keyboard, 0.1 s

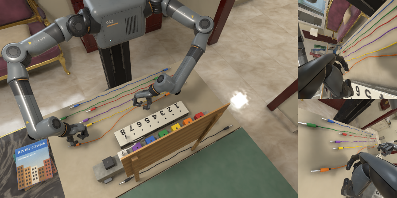R -316 960 328, 13 91 -40, 50 28 82, 13, tips 17 26 107, 26 67 109, 6 44 75, -13 40 67. L -18 943 509, -16 84 -52, 93 -6 -37, 13, tips 17 -26 108, 26 -67 109, 6 -44 75, -13 -40 67. Base. Camera 1896, 3 86 52, 100 -3 0

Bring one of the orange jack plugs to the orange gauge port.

R> a1 f3 w1 i1 q1 j3 L> d7 f1 w9 i2 e2 l2
